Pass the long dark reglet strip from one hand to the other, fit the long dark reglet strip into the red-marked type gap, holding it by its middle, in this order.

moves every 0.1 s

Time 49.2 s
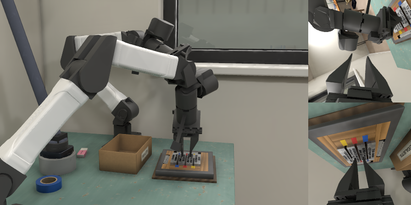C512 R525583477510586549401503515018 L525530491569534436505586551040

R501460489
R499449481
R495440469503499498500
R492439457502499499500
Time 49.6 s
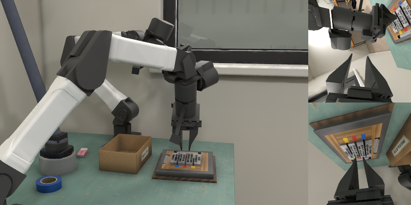C512 R524575472510586549401503515018 L525530491569534436505586551040

R490444456
R489455462501499499500
R489471476
hold
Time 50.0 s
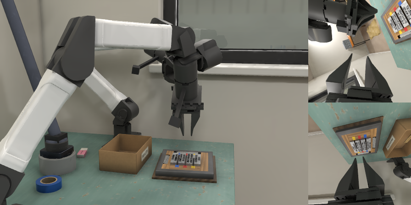C512 R524562461513586550402505516018 L525530491569534436505586551040

hold
hold
R493497498
hold
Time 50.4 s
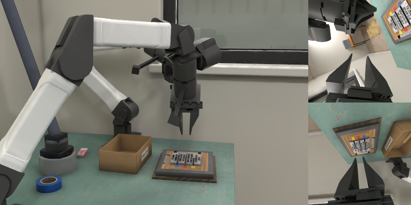C512 R523562461512586550401505516018 L525530491569534436505586551040

hold
hold
hold
hold
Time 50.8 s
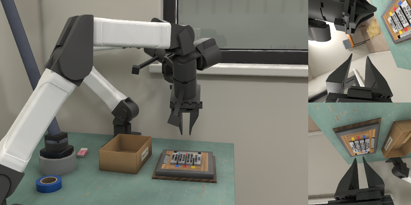C512 R523562461512586550401505516018 L525530491569534436505586551040

hold
